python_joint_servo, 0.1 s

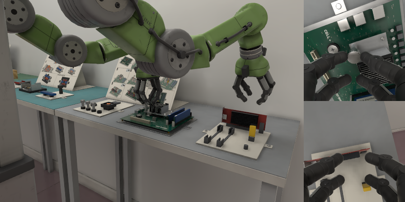R joints 18 -14 58 68 150 105 -130, 568 -337 1020, 42 -7 -90, -17 -99 0, 30, tips 18 -23 147, 18 23 147, -18 23 147, -18 -23 147. L joints -18 2 41 63 135 134 -51, 506 44 957, -2 -7 -100, 94 -34 0, 16, tips 19 15 147, 18 -17 147, -18 -11 145, -18 10 145. Torso joints 841. Base. Camera -232 -488 1192, 79 56 -25, 58 -82 1
right.servo_j([0.306, -0.244, 1.017, 1.179, 2.623, 1.831, -2.274])
right.gripper.move(0.030)
right.move_thumb(0.018, -0.023, 0.147)
right.move_index(0.018, 0.023, 0.147)
right.move_middle(-0.018, 0.023, 0.147)
right.move_ring(-0.018, -0.023, 0.147)
left.servo_j([-0.307, 0.036, 0.715, 1.096, 2.349, 2.336, -0.889])
left.gripper.move(0.016)
left.move_thumb(0.019, 0.015, 0.147)
left.move_index(0.018, -0.017, 0.147)
left.move_middle(-0.018, -0.011, 0.145)
left.move_ring(-0.018, 0.010, 0.145)
torso.move(0.841)
base.move(0.000, 0.000, 0.000)

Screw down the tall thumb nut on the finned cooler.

right.servo_j([0.305, -0.243, 1.017, 1.178, 2.622, 1.831, -2.273])
right.move_thumb(0.018, -0.023, 0.146)
right.move_index(0.018, 0.024, 0.147)
right.move_middle(-0.018, 0.024, 0.147)
right.move_ring(-0.018, -0.024, 0.147)
left.servo_j([-0.305, 0.000, 0.810, 1.007, 2.330, 2.349, -1.433])
left.gripper.move(0.001)
left.move_thumb(0.018, 0.010, 0.145)
left.move_index(0.018, -0.007, 0.144)
left.move_middle(-0.018, -0.008, 0.144)
left.move_ring(-0.018, 0.007, 0.144)
